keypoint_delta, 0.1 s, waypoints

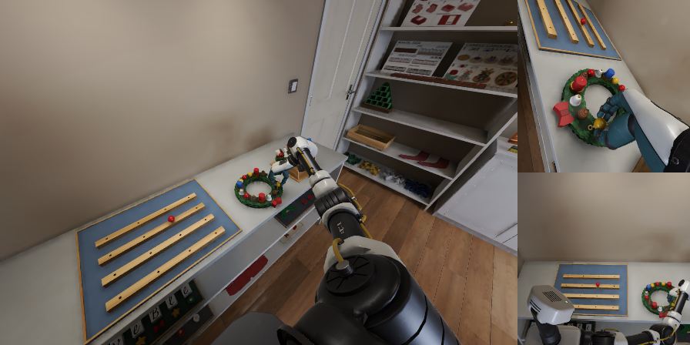R 104 577 636, 0 100 0, -99 0 17, 19, tips 15 28 124, 24 61 125, 6 62 125, -10 43 56, -22 41 51. Base. Camera 1473, 1 63 78, 100 -2 0

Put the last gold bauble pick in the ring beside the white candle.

R500499500485501502514501498t500516495i499494498m500492496r500500500l500500500 B500500500
